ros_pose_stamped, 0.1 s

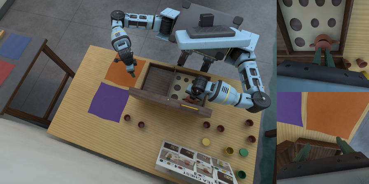R 438 -329 136, -5 8 -100, -82 -58 -1, 87. L 429 117 110, 1 0 -100, 6 100 0, 13. Base. Camera 865 98 1222, -26 -27 -93, -49 86 -11
right_pose: {position: {x: 0.4382, y: -0.3294, z: 0.1364}, orientation: {x: -0.887, y: 0.460, z: 0.039, w: 0.024}}
right_gripper: {position: 0.0866}
left_pose: {position: {x: 0.4293, y: 0.1173, z: 0.1099}, orientation: {x: 0.030, y: 1.000, z: -0.001, w: 0.006}}
left_gripper: {position: 0.0127}
base: {forward: 0.0000, left: 0.0000, turn_left: 0.000}

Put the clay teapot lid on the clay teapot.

right_pose: {position: {x: 0.4381, y: -0.3311, z: 0.1362}, orientation: {x: -0.887, y: 0.460, z: 0.039, w: 0.022}}
left_pose: {position: {x: 0.4290, y: 0.1172, z: 0.1086}, orientation: {x: 0.030, y: 1.000, z: -0.002, w: 0.006}}
left_gripper: {position: 0.0102}
base: {forward: 0.0000, left: -0.0001, turn_left: 0.000}
